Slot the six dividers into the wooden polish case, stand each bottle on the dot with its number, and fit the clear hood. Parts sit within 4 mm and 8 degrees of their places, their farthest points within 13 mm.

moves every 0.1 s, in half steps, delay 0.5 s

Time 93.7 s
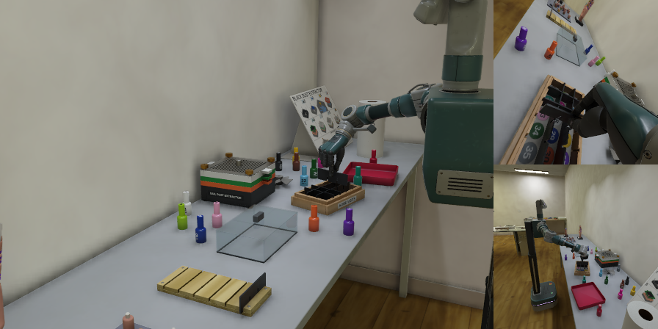C515 R573624666492599493422490438000t515538624i517550625m506545563r489542556l478542551e641554625

R504508495505502504500
R502508496502500503500
R500510497
R500510497
R500508497
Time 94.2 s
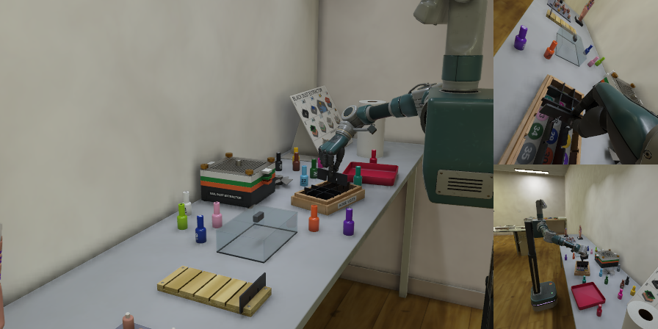C515 R573624666490599496422489438000t515538624i517550625m506545563r489542556l478542551e643554625

R502508496t503512496i502491497r500501500l500500499
R502508496
R502508496
R504508495
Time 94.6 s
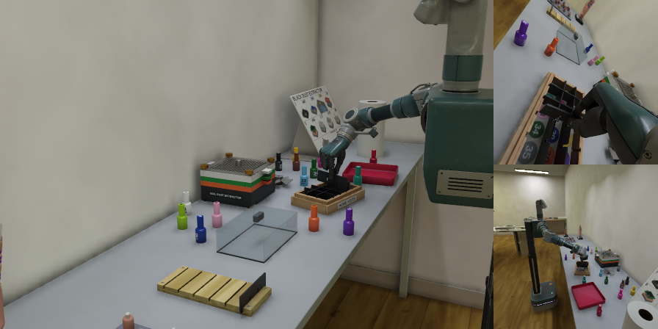C515 R573627666489599496422489438000t515538624i517550625m506545563r489542556l478542551e643554625

R504506495499500498500
R500508497496500495500
R499510498494500492500
R499508498495500494500
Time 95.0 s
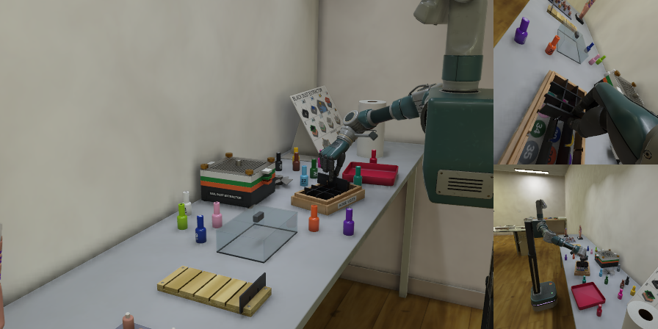C515 R573629666489599496422489438000t516538624i518551626m506545563r490543556l478542551e642555625

R500500497498500497500
hold
hold
R500504497
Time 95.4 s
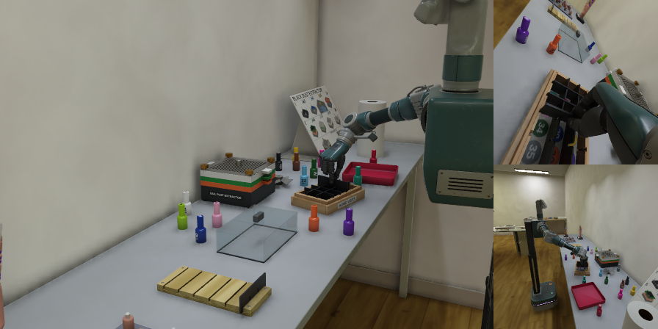C515 R573631666492599494422490438000t516538624i518551626m506545563r490543556l478542551e639556626

R500512497
R500516497
R502516496
R502514496
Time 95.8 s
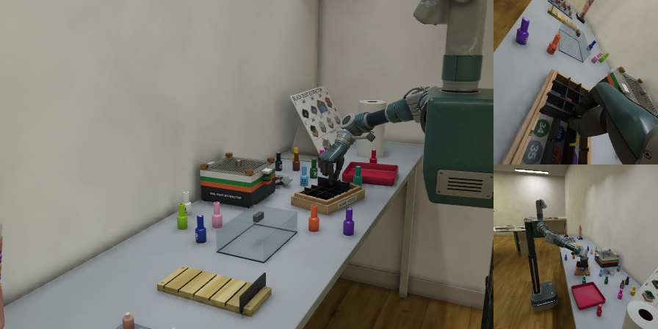C515 R573632666493599493422490438000t516538624i518551626m506545563r490543556l478542551e638557626

R502512496
R500508497
R499506496
hold
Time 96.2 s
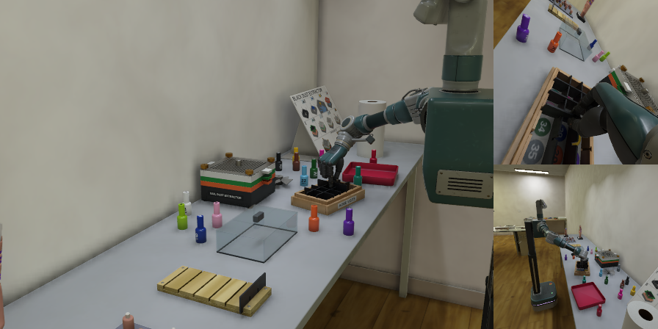C515 R573635666493599492422490438000t516538624i518551626m506545563r490543556l478542551e637558626

R502500496
hold
hold
R502498496t501506498i500495498
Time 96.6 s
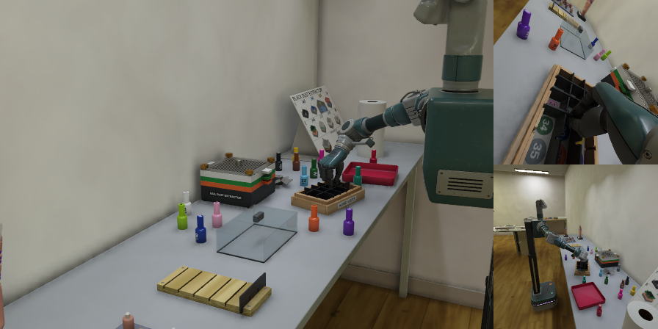C515 R573637666493599492422490438000t516538624i518551626m506545563r490543556l478542551e636559626

R502496496t500499500i500501500
R502492496
R502482496t500499500i500503501
R500458493t501499500i500504501
R497436487500502500500t500498500i499505501
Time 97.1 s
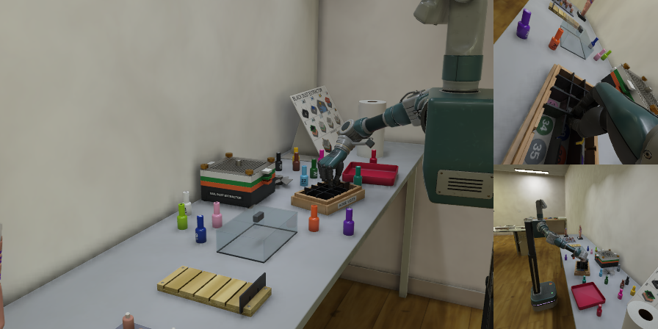C515 R573637666493599493422490438000t516538624i518551626m506545563r490543556l478542551e636559626

R491430469500504500500t500492499i498513500m500499504r500498503l501499503
R483440448500506500500t500489500i498516500m500498507r500497504l500499503
R469458423500510500500t500492500m500498508r500498506l501498506
R459478403500514500500t500497500i499507499m500500507l500499503
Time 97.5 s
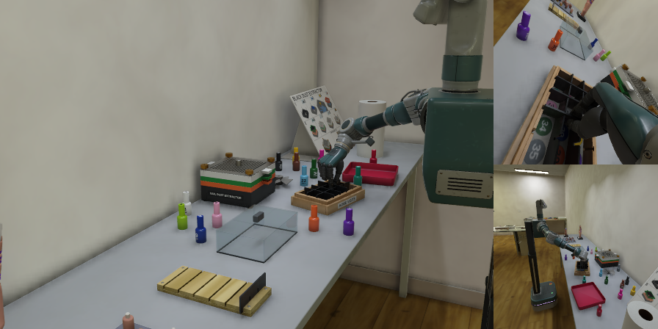C515 R573633666493600493422490438000t515535625i518552626m506545563r490543556l478542551e638557626

R456490393498518501500t500502500m500501504
R456494390500520503500m500500502r500500502l500500502
R456496390501522502500m500500501r500500502
R456498390500522500500m500500501
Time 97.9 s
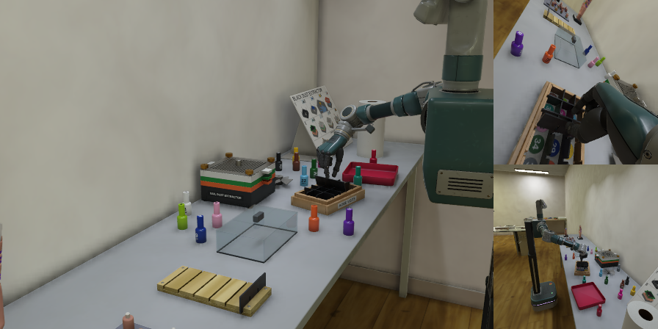C515 R570622658493600493420491441012t515526624i516563626m506543568r490541559l478541553e645552624

R456498390500524500500r500500502l501500502
R457498392500526500500r500500502
R460496395498526501500
R461496399498526501500
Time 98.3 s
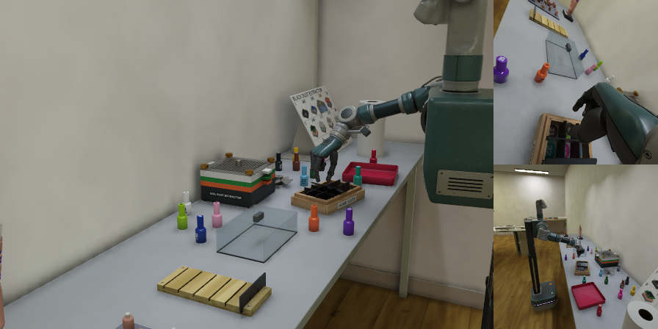C515 R560620634492600495412491454013t515527624i515567625m506543573r490540564l478539557e655547621

R462496404500524500500
R461498406500524500500
R461498406500526500500
R459498400501528502500e428542517
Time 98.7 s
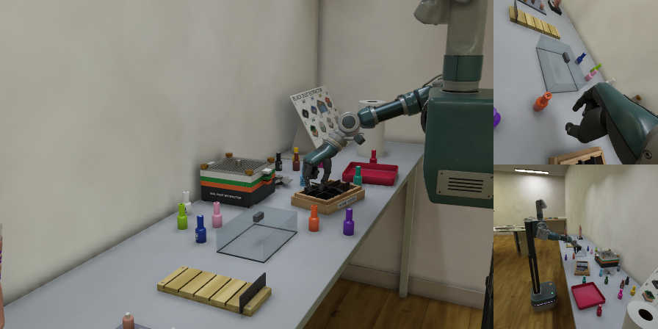C515 R552620614492600496405491469013t515527624i515567625m507543574r490540566l479539559e655546621

R456498393501530502500e404550516
R453496390501532502500
R455498391500532500500
R455496391500530500500
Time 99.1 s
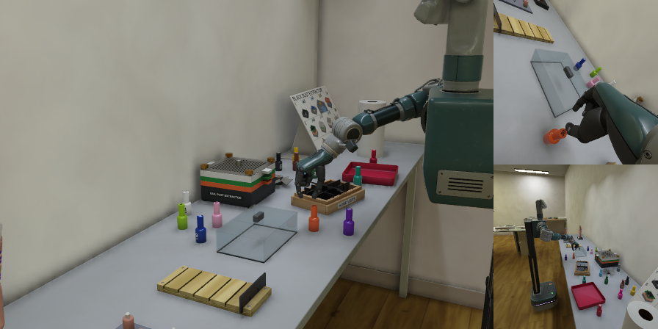C515 R543619594491600498401491486013t515527624i515567625m507543574r490540566l479539559e649550623

R456496390501530502500e343570459
R456496390503528500500e340564439
R456496390502528499500e345556419
R458498389502526499500e358550402
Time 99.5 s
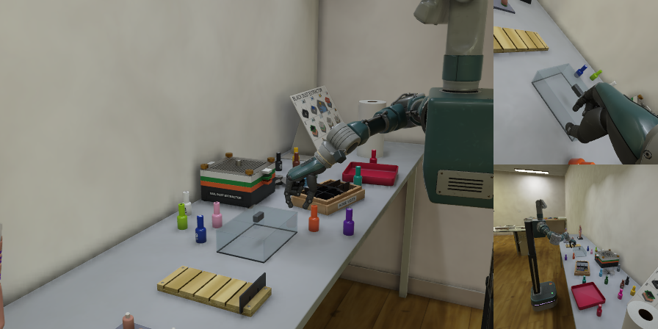C515 R533618569490600500401490510013t515527624i515567625m507543574r490540566l479539559e621566626

R458498389503526500500e372540392
R458496389502524499500e389532384
R458496389500522500500e403522380
R459498390500522500500e416510380
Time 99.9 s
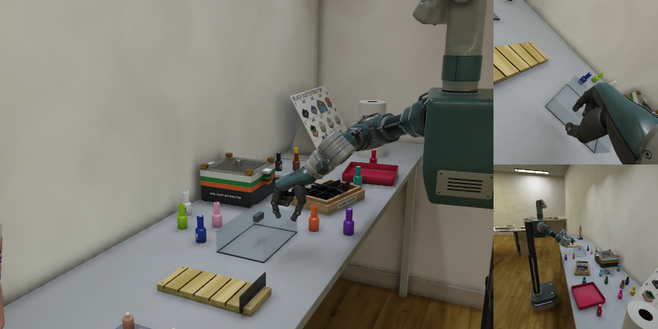C515 R523617547490599502405490530013t515527624i515567625m507543574r490540566l479539559e587580613

R457498392501520502500e420478385
R457502394501516502500e427458392
R463514405500514500500e446462403
R473534428500510500500e467476427
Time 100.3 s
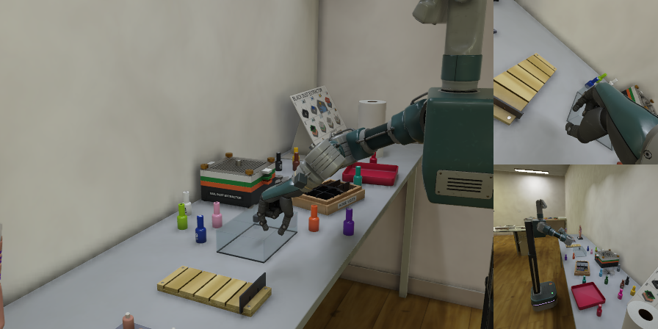C515 R514617524491600505412490547013t515527624i515567625m507543574r490540566l479539559e562587589

R482546453e485494451
R492548476500502500500e499510476
R500536490
R502520496
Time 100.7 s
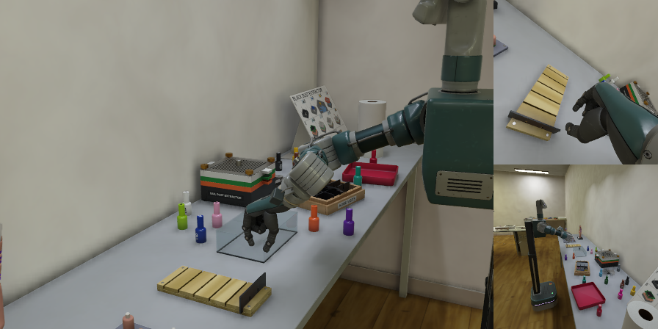C515 R505618502492599507419490558013t515527624i515567625m507543574r490540566l479539559e547581565

hold
hold
hold
hold
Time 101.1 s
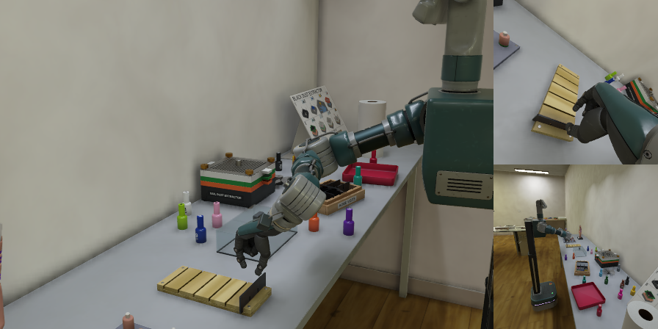C515 R502627495492599507421489560013t515527624i515567625m507543574r490540566l479539559e546581558

R503500500
hold
R503500500
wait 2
R503516500498498501500t500502500
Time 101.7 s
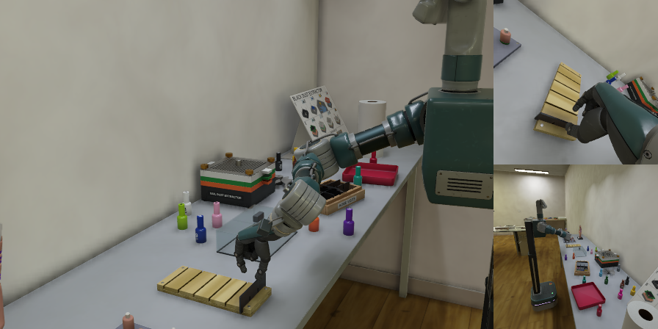C515 R502628495492599507421490560013t515527624i515567625m507543574r490540566l479539559e546582558

R504530502498496501500t500505500i500496500
R504538502
R504536499t500504500i500496500
R503528498t499504500i500496500
R502520499t499504500i500496500
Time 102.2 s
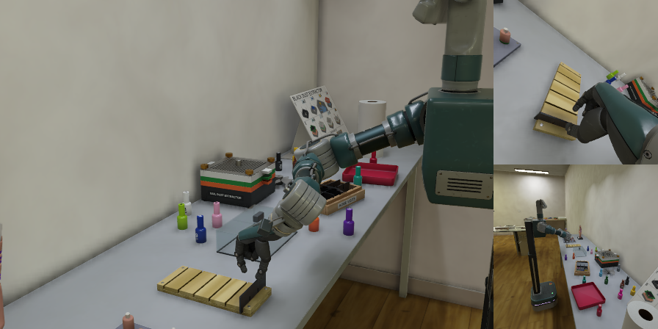C515 R502629495492599506420490560013t515527624i515567625m507543574r490540566l479539559e547583559

R502510499t499504500i500496500
R502504499t500504500i500495500
Rt500504500i500495500
Rt500505500i500495500
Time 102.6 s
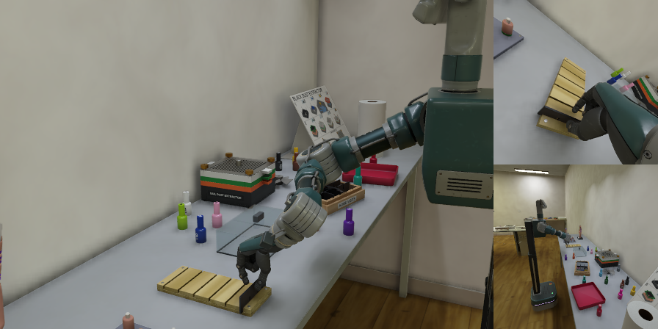C515 R503637496492599506420490559005t515533624i516563625m507543574r490540566l479539559e548587559

Rt500505500i501495500
R502496499t500500499i500495500
R500480500t501504499i501497499
R501460502t501509497i501493497m500500498r500500498l500500499
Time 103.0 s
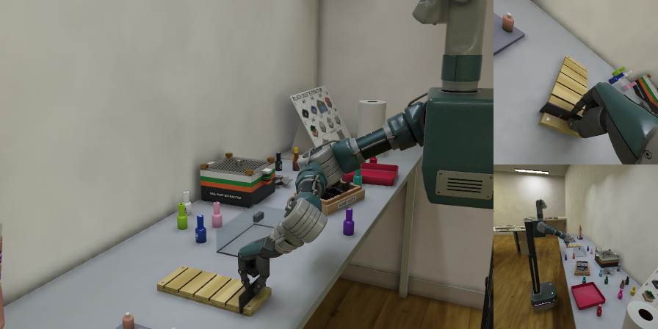C515 R503638496492599506420490559000t515537624i516557626m507543574r490540566l479539559e549587559

R503436510t502514496i502490495m500500497r500500497l500500497
R508422524500498500500t501515495m500500497l501500497
R513424550500494500500m500500497r500500497
R517438575500490500500t502511496i502490496m500500497r500500497l501501498e519482581
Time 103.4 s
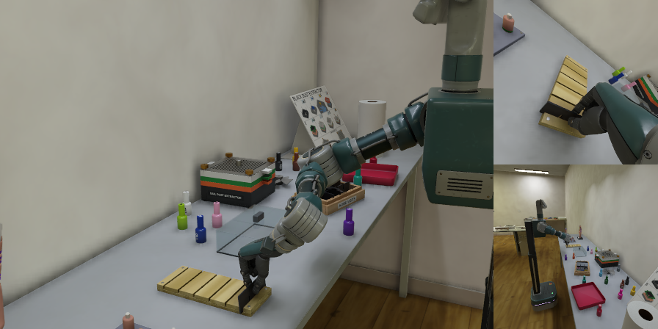C515 R503637496492599506420490559000t515538625i516554626m507543574r490540566l479539559e548587559

R520458593500488500500m500500497l501500498e534486600
R525474602500486500500m500500497r500500497l500500498e548484612
R527486605500484500500i501488495m500500497l500500498e561480617
R530494605500482500500e576478616
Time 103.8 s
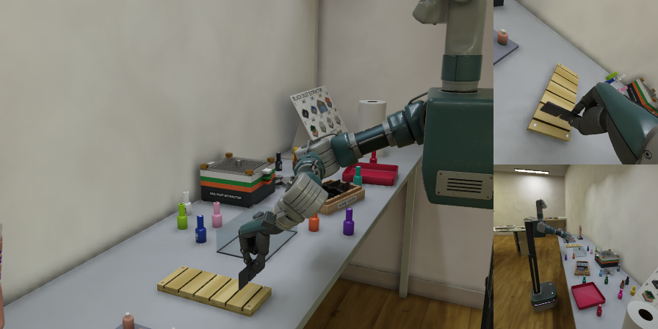C515 R504622501491599506419490557000t514541624i516554625m507543571r490540563l479539556e548581566

R532496604502480499500m500500497r500501497l500501498e589474613
R532498604502478499500e603472608
R532498604500478500500e617468600
R535498604500478500500i502489496m500501498r500501499l500501499e629468590
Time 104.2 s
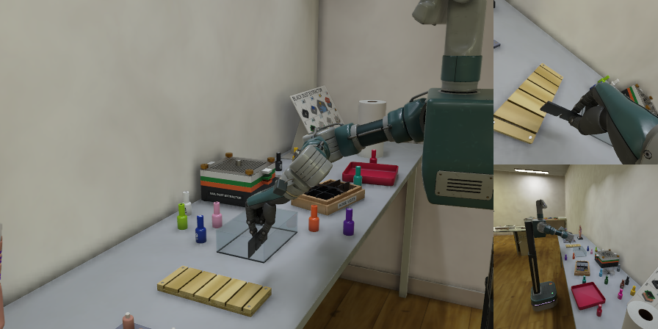C515 R508616520491599505414490550000t515542624i517555626m507543567r490540560l479540554e554579582

R536496603500476500500e638460578
R538496602500476500500e644458563
R541494602500476500500m500501500r500501499e648454548
R541496602500474500500e646452532
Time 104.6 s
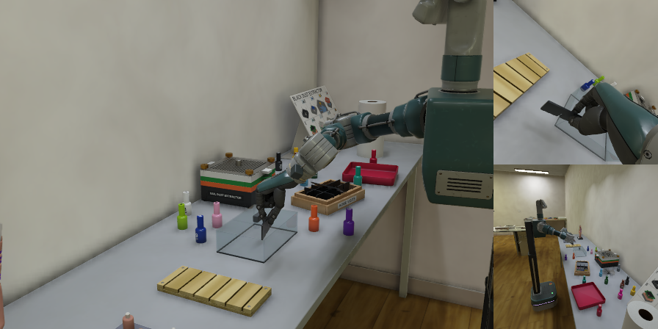C515 R515616545490599503407490534000t515541624i516554625m507544564r490541557l478541552e579572611

R542496601498474501500
R544498600498474501500
R545498599500474500500
R545496599500472500500
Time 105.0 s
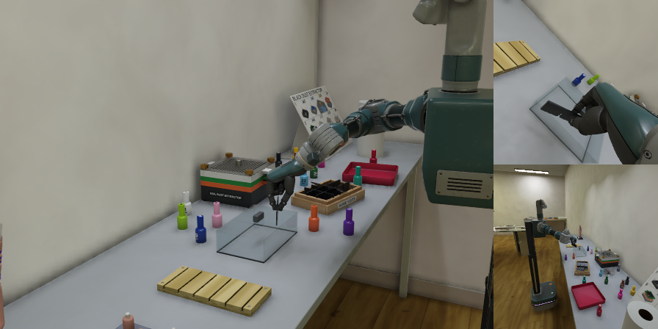C515 R523615568490600502402490517000t515541624i516554625m507545563r490542556l478542551e608563625

R545494599500472500500
R548496599501474502500
R551496597501474502500
R553496596500474500500
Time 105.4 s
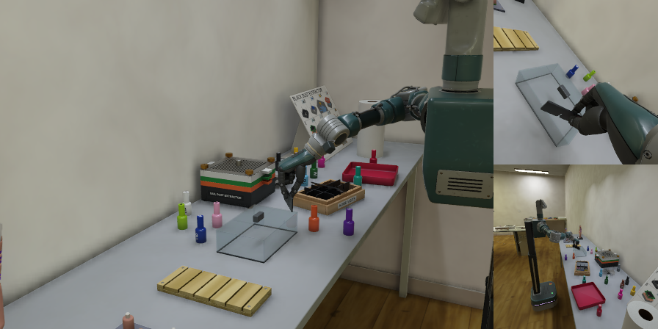C515 R531615587490599499401490500000t515541624i516554625m507545563r490542556l478542551e629556627

R553496593500474500500
R552496591500474500500
R554494590500474500500
R556494590501476502500
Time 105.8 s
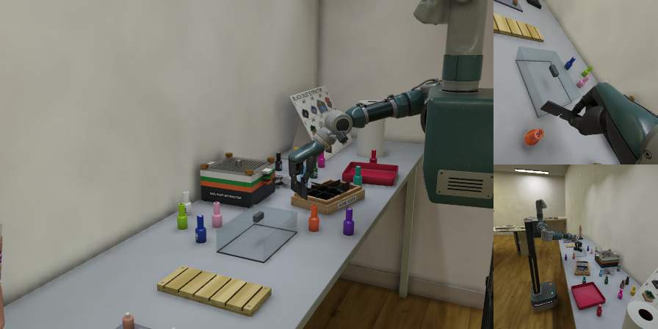C515 R540614609490599498402490482000t515541624i516554625m507545563r490542556l478542551e647551624

R559496591501478502500
R561496589500478500500
R561496587500480500500
R561496587502482499500
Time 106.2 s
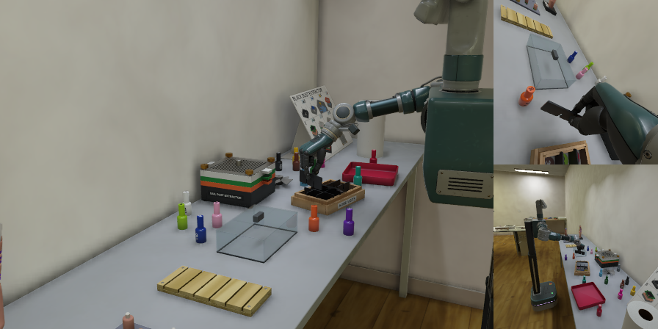C515 R551614630491599496407490464000t515541624i516554625m507545563r490542556l478542551e654548622

R563502585502484499500
R559508581502486499500
R549526564502490499500
R536542543502492499500
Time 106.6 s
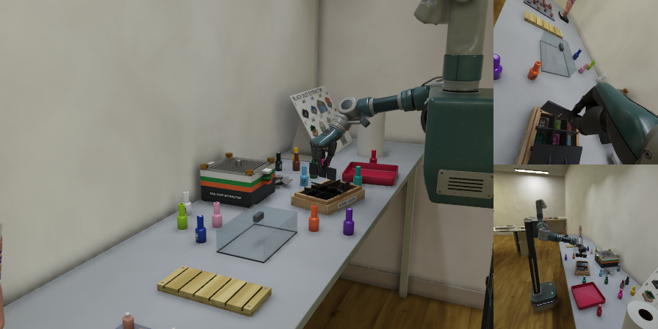C515 R565613652491599493415489449000t515541624i516554625m507545563r490542556l478542551e652549622

R523546523
R512538509
R506520501
hold
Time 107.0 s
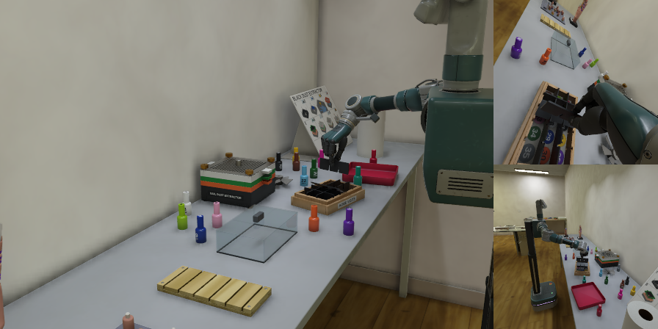C515 R577616670491599493421489440000t515541624i516554625m507545563r490542556l478542551e644552625

hold
R499498496
hold
R502502496508498504500
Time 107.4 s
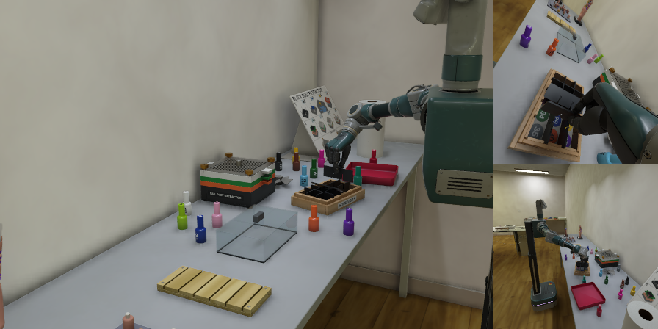C515 R580624673492599493422489439000t515541624i516554625m507545563r490542556l478542551e638555626

R505506496513496507500
R508508497510498507500
R505508496505500504500
R502508496
R500510497
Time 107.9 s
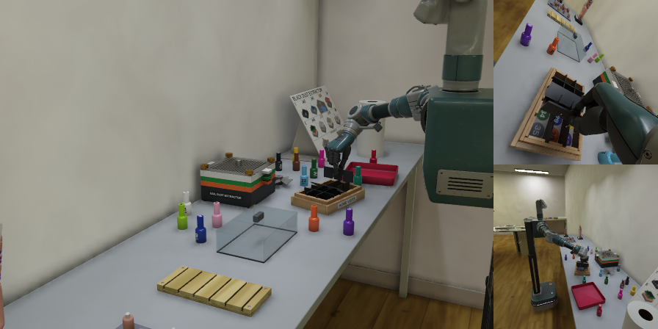C515 R580624674492599493422489439000t515541624i516554625m507545563r490542556l478542551e638556626

R500510497
R502508496
R501508494
R501508494
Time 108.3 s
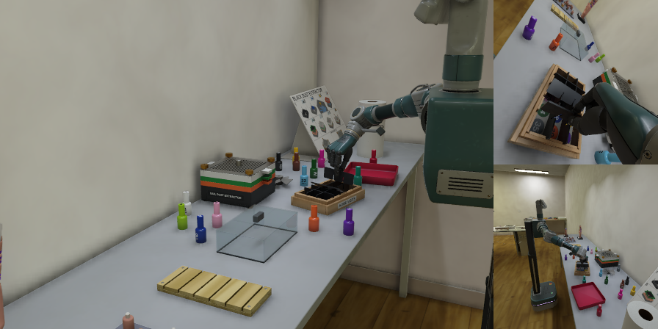C515 R581626674488599500423490437000t515541624i516554625m507545563r490542556l478542551e642555625

R504508495
R504506495499500498500
R502508496495500494500
R499510498494500492500
